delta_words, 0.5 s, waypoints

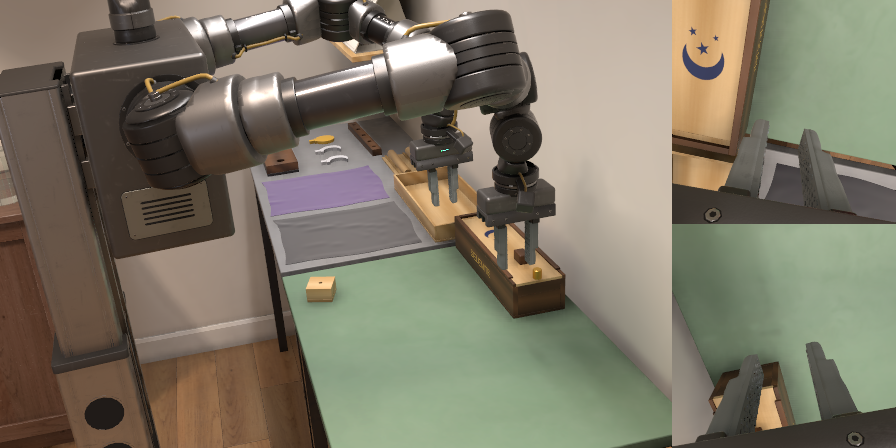R 229 583 1123, 0 100 0, -98 0 -19, 36. L 152 594 1430, 2 100 2, -98 2 -19, 25. Base. Camera 749, -4 40 91, 99 10 0

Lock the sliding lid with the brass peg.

done
